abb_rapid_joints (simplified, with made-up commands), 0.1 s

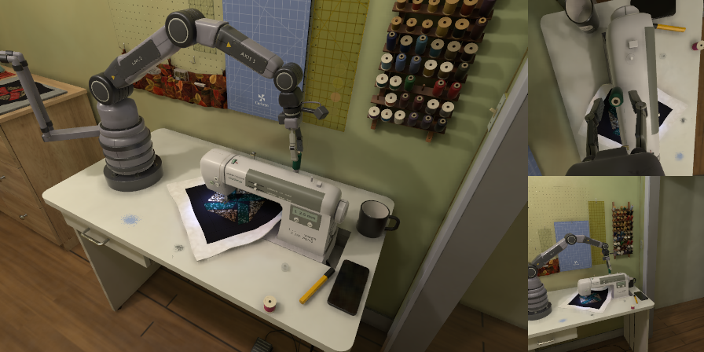R joints -52 53 61 0 55 0, 379 481 256, 12 15 -98, 78 -62 0, 42. Camera 1042 178 690, -77 24 -58, 29 96 2
MoveAbsJ [-51.8,52.5,61.1,-0.2,55.0,0.5], v10, fine, tool0;
g_MoveTo 41.9;

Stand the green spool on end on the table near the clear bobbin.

MoveAbsJ [-51.7,53.3,61.5,-0.2,53.8,0.4], v60, fine, tool0;
